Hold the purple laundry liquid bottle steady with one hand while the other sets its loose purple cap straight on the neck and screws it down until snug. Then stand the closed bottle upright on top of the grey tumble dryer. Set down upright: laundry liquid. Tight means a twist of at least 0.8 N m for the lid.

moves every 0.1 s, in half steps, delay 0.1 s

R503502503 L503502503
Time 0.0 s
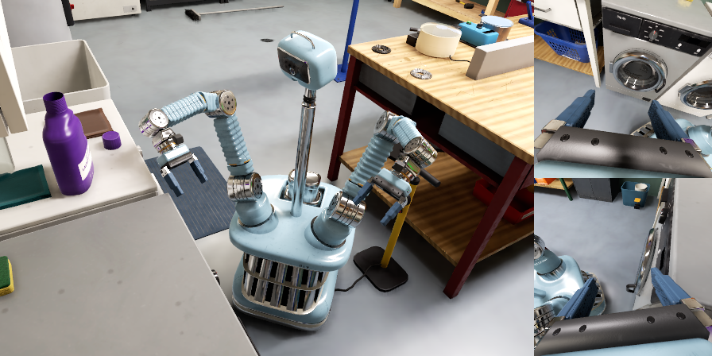C539 R452716495556565448441487420094e467693594 L582708469438560449437501578094e624701577

R504494501 L503496503
R504482501e487476464 L503484500e494466473
R504464501e487458467 L503468500e494448473
R504450501e485446465 L504452501e494436473
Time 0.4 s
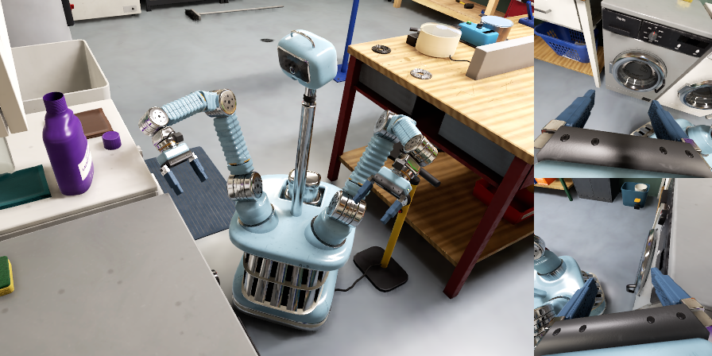C539 R452712495556565448441487420094e467690594 L582704469439560449437501578094e624697577

R503444503e485448463 L503446503e493436472
R501446501e486448461 L503446503e491438471
R503452503e487450464 L503454500e493438472
R504460501e487450464 L503460500e494440473
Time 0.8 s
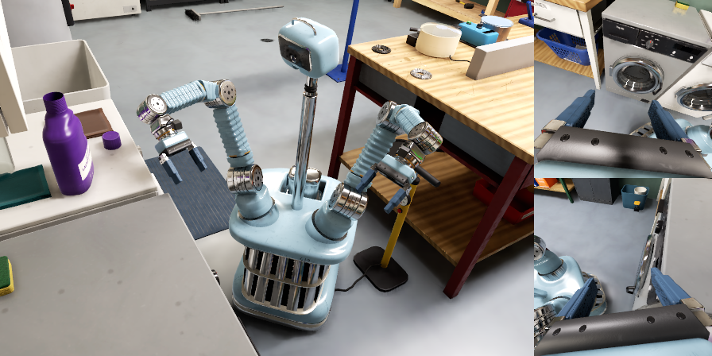C539 R452701495556565448441487420094e467681594 L582693469439560449437501578094e623688577

R504468501e487450467 L504470501e496442475
Re487464467 Le494458476
L504498501
hold
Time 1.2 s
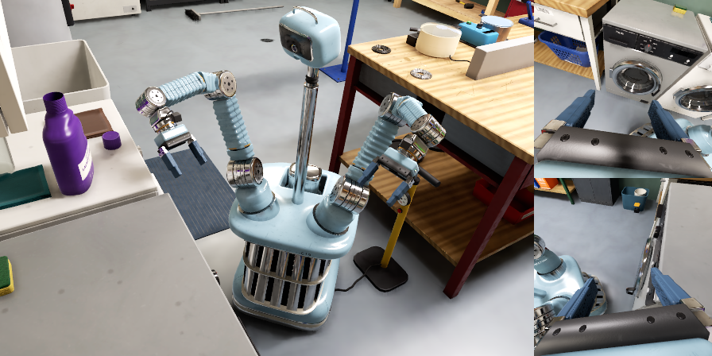C539 R452697495556565448441488420094e467675594 L582690469438560449437501578094e624682578

hold
hold
hold
R494498510501508501500
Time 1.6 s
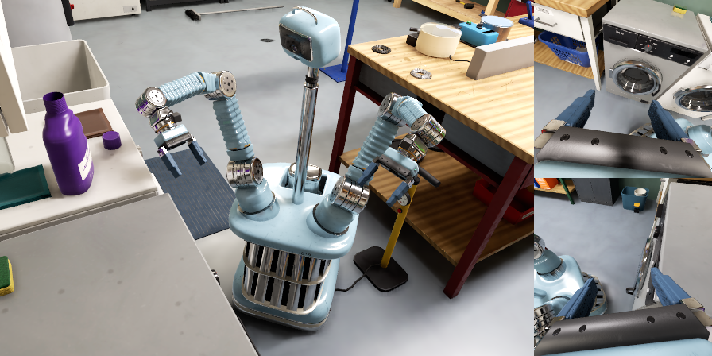C539 R452697495556565448441487420094e467675594 L582689469438560449437501578094e624682577

R480498520503516500500
R465498530507526498500
R455500535508532497500
R451500540510538498500
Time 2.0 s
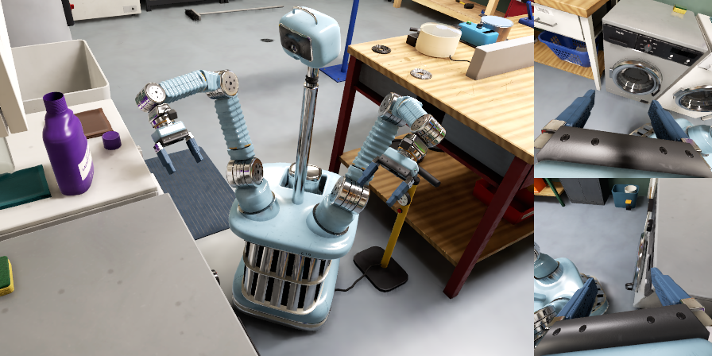C539 R446697499549566444431490428094e468675597 L582689469438560449437501578094e624682577

R449500543510538498500
R449500543510538498500
R447500541510538498500
R449500543510538498500
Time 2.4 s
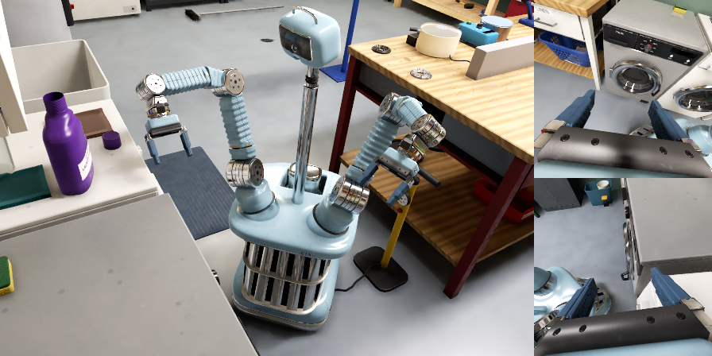C539 R434697508533570437413496451094e474676603 L582689469438560449437501578094e624682577

R449500543510538498500
R447500544510538498500
R447500544510538498500
R447502544510538498500
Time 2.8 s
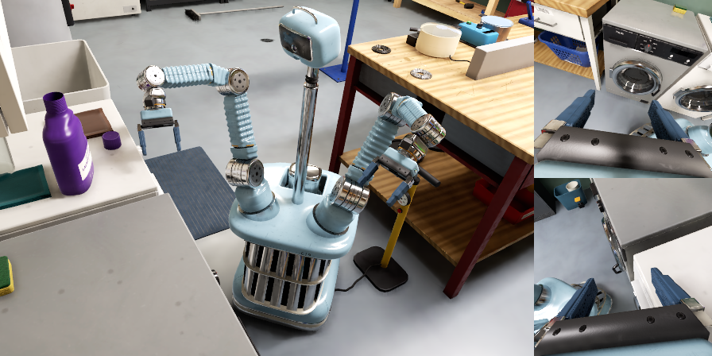C539 R423697516518574435403501475094e479676604 L582689469438560449437501578094e624682577

R447500544508538500500
R447500544508538500500
R449500545510536498500
R449500545510536498500
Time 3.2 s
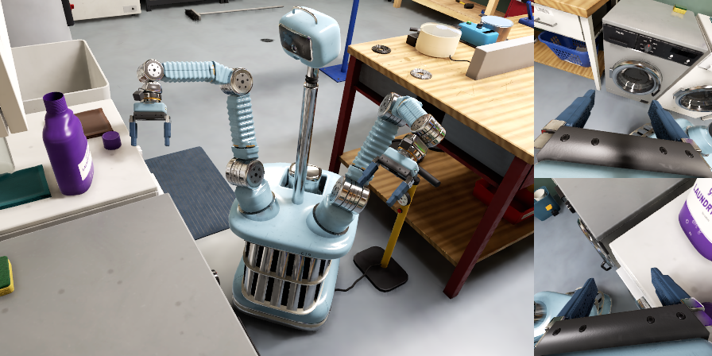C539 R412697525502578437400503501094e482675603 L582689469438560449437501578094e624682577

R449500545510538498500
R447502547511538499500
R447502547510538498500
R447502547510538498500
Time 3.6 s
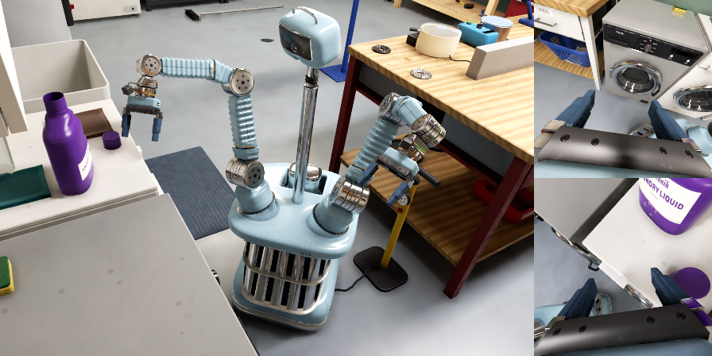C539 R401697534488582444404504526094e483673599 L582689469438560449437501578094e624682577

R447500547510538498500
R449500548511538499500
R449500548511538499500
R449500548508538500500
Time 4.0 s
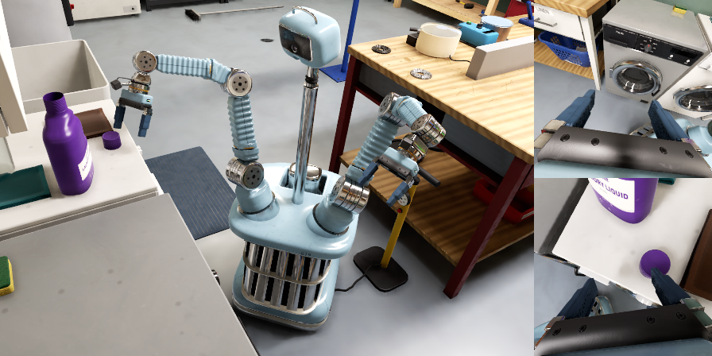C539 R392697542477585453412503548094e482672596 L582689469438560449437501578094e624682577

R450500547508536500500
R458500541508532500500
R472500531506524500500
R487500518503514500500
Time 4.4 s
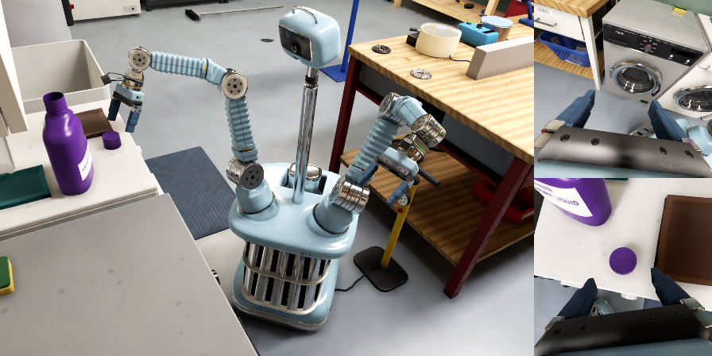C539 R382697550469588464425500567094e479671591 L582689469438560449437501578094e624682577

hold
hold
R501500501
hold
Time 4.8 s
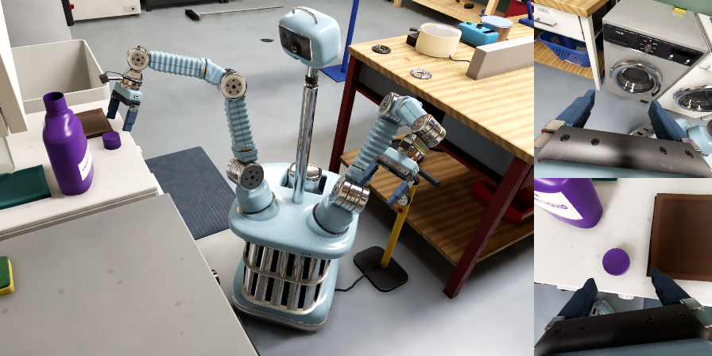C539 R381697551467588466428500570094e478671590 L582689469438560449437501578094e624682577

hold
hold
hold
R506500502
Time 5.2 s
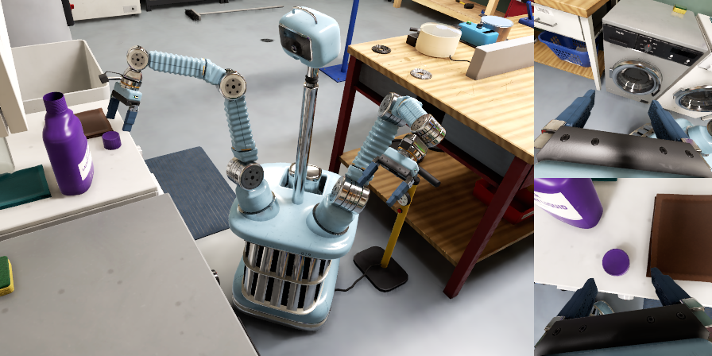C539 R381697551467588466428500569094e478671590 L582689469438560449437501578094e624682577

R507500504
hold
hold
hold
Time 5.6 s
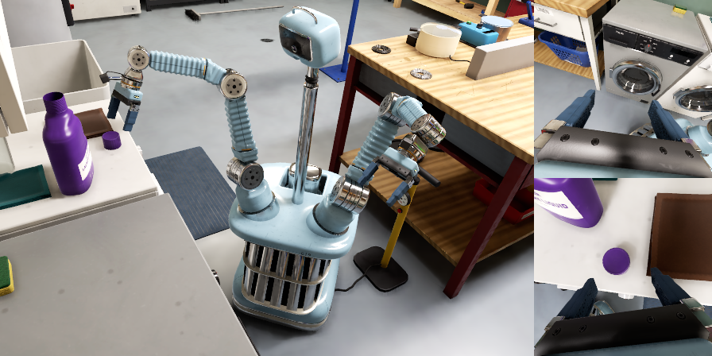C539 R381697552467588466428500569094e478671591 L582689469438560449437501578094e624682577

R496510483
R490520467500500500493
R484538461
R481550467500500500492
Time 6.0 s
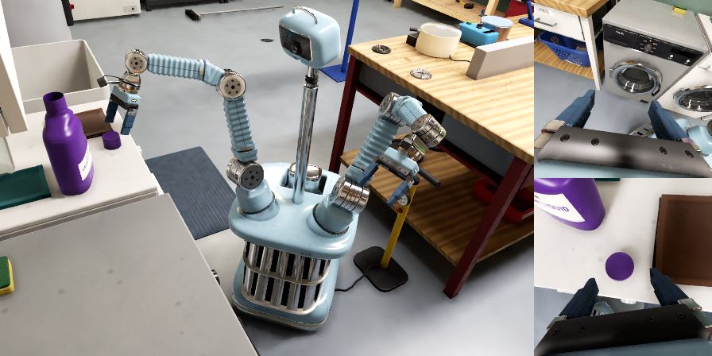C539 R379701546468588466428500569087e476671589 L582689469438560449437501578094e624682577

R483550477
R488542484
R492528491
R495520493
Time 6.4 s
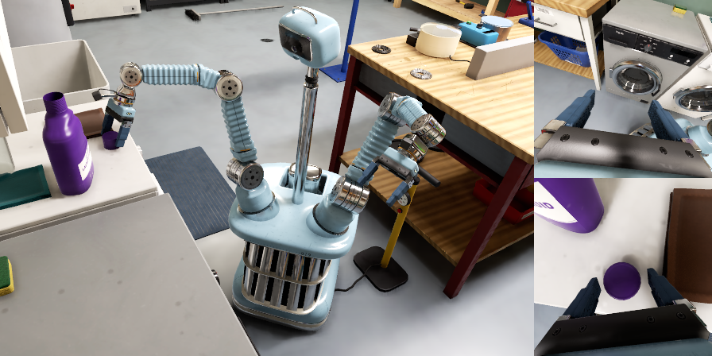C539 R376709542468589466428500569082e474671588 L582689469438560449437501578094e624682577

hold
R501504501500500500497
hold
R503500503500500500460
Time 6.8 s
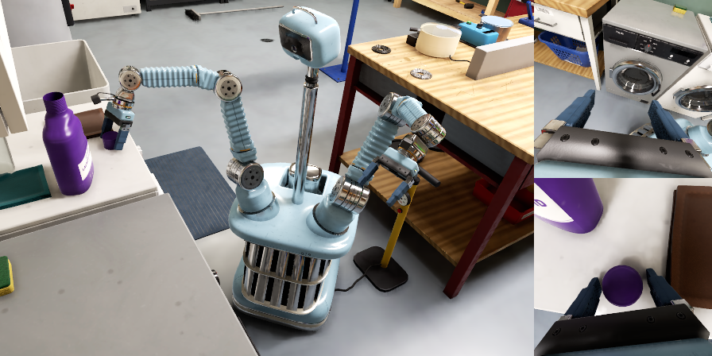C539 R375711542468589467428500569079e474671587 L582689469438560449437501578094e624682577

R503500503499500501460
R503500503499500501460
R503500503500500500490
R503500503500500500490
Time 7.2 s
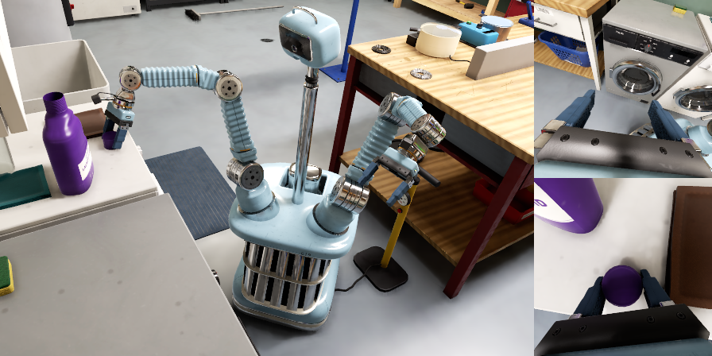C539 R375711542467588466428500569060e474671588 L582689469438560449437501578094e624682577

R501500501500500500490
hold
hold
hold
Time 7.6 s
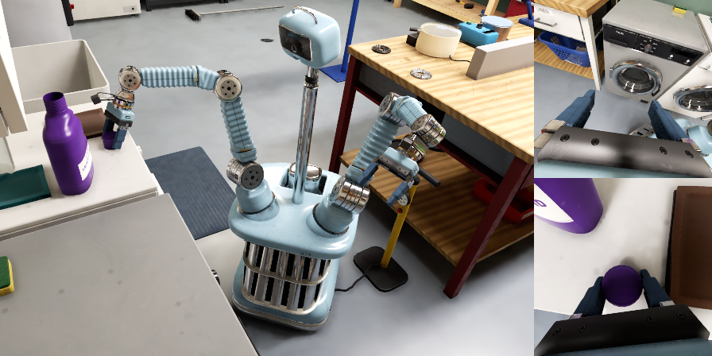C539 R375711542468588466428500569060e474671587 L582689469438560449437501578094e624682577

hold
hold
R503494503
R503484503
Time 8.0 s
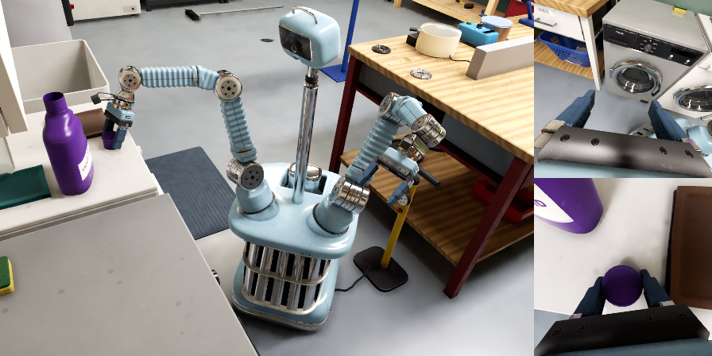C539 R375710542468588466428500569060e474671587 L582689469438560449437501578094e624682577

R504466501
R507454495
R524452470500492500500
R545460441500482500500
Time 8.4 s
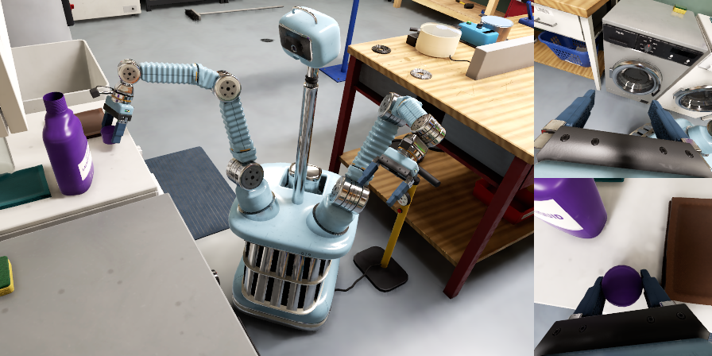C539 R376703541468588466428500569060e473671587 L582689469438560449437501578094e624682577

R562472419500474500500
R568482408499472501500
R570488404500472500500
R571490405499472499500
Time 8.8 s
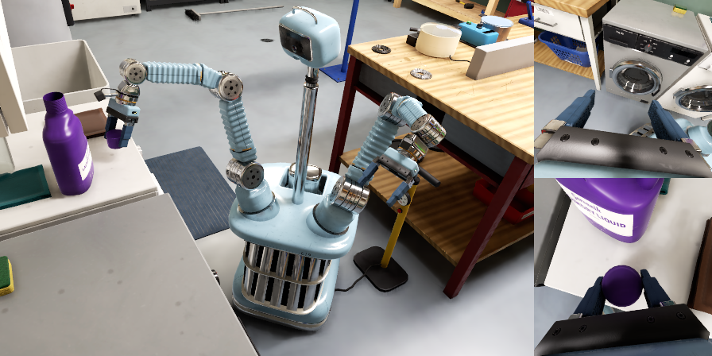C539 R389698522474588461416499554060e473671587 L582689469438560449437501578094e624682577

R572490404499470499500
R572490404497470500500
R571494405500470500500
R572500404500470500500
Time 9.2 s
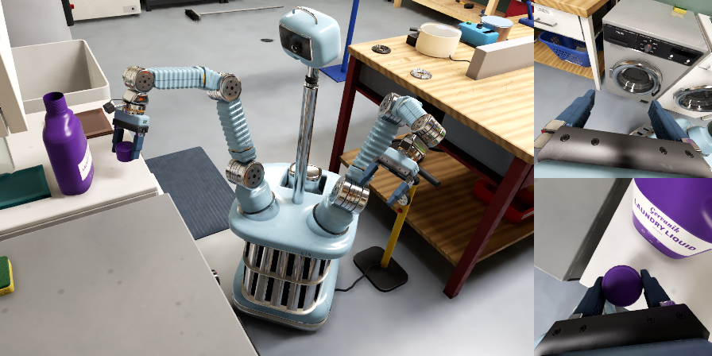C539 R402696503483589457407500536060e471671584 L582689469439560449437501578094e624682577

R572506404499470499500
R571510405499472499500
R570512407499472499500
R571512405499472501500
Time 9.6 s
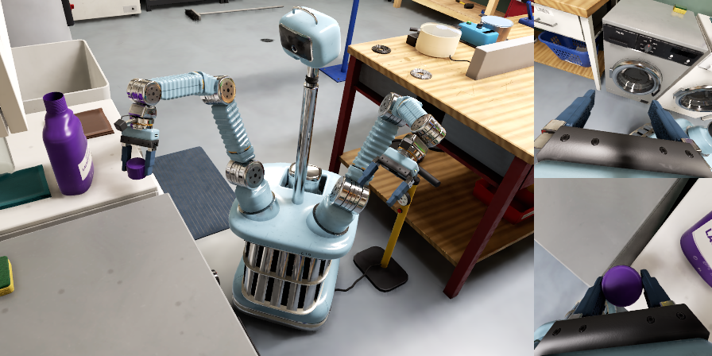C539 R416698484492589454401500517060e466672577 L582689469439560449437501578094e624682578

R571514405497470500500
R569516411499472499500
R558528426499476499500
R544538445500484500500
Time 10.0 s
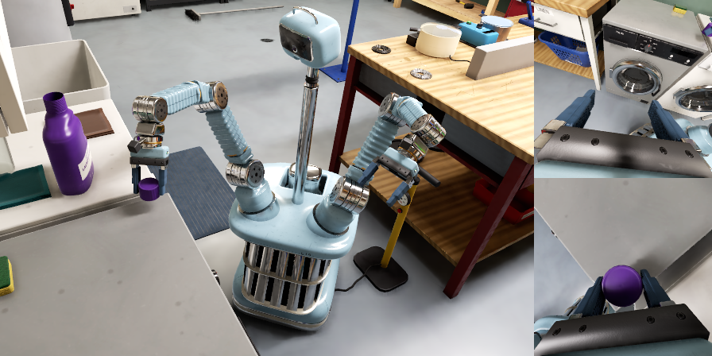C539 R429701466501589454400500498060e461673567 L582689469439560449437501578094e623682578

R525544472499490501500 L503502503
R511542491
R503532503
R502522504
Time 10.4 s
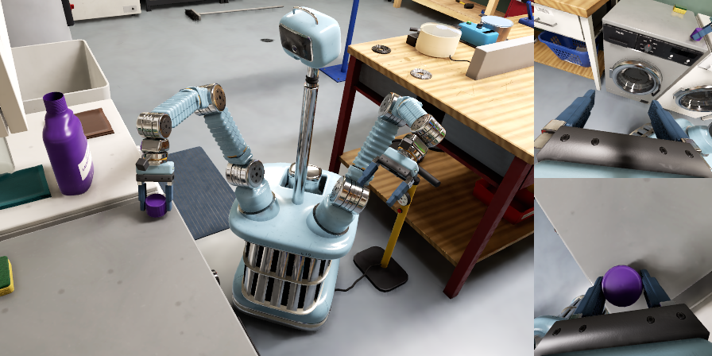C539 R432709462503588453400500494060e460674566 L582689469438560449437501578094e623682578

hold
R503504503
hold
hold
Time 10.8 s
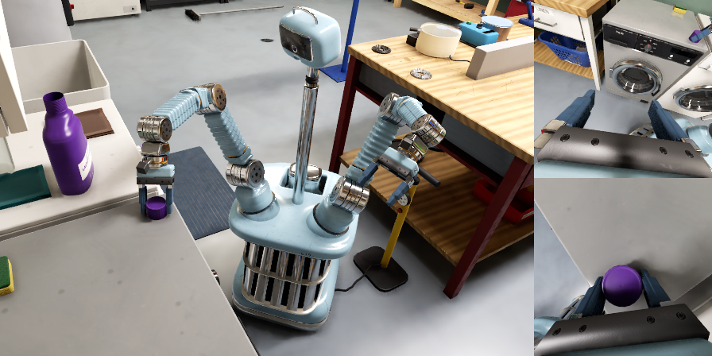C539 R432711462503588453400500494060e461673567 L582689469438560449437501578094e624682578

R501500501501500499519
R502498504501500499523
R502480513
R503458524500500500507
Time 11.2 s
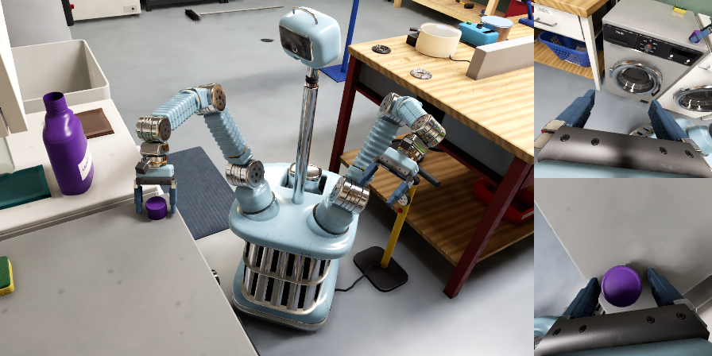C539 R431709463503589454400501494083e460673567 L582689469438560449437501578094e624682578

R502432537
R501420544500500500504
R500422543
R500440533
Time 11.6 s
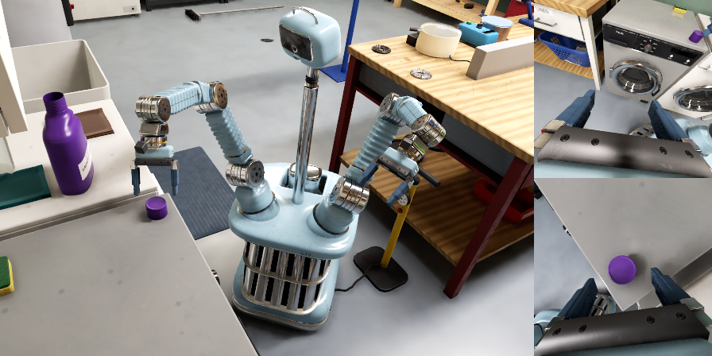C539 R431695470503589454400501494094e462673569 L582689469438560449437501578094e624682578

R501468520
R503490508
hold
hold
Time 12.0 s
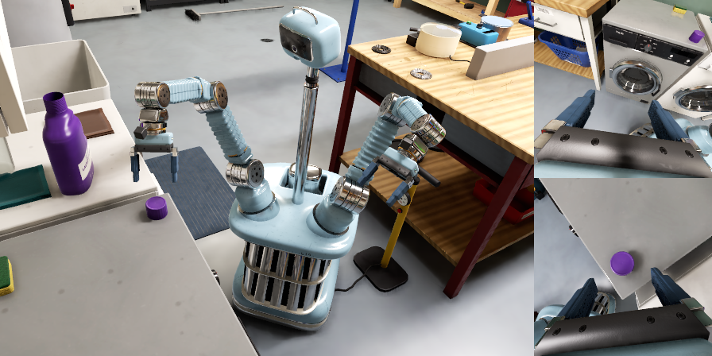C539 R431691472503589454400501494094e462673569 L582689469438560449437501578094e623682578

R501496501490502502500 L480504501500504500500
R500488503482506502500 L452506500500506500500
R495480506473508506500 L421508499499510501500
R493474505466510508500 L399508499499512501500
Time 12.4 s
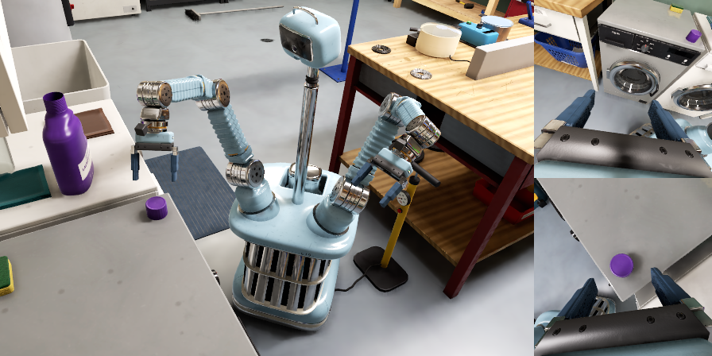C539 R430689472500584445400498497094e465672574 L573690468437560452440501580094e623681576

R493472505461512508500 L389510498499514501500
R495472506461512508500 L387510498500514503500
R495470506461512508500 L385510497500516503500
R495470506461512508500 L385510500500516503500
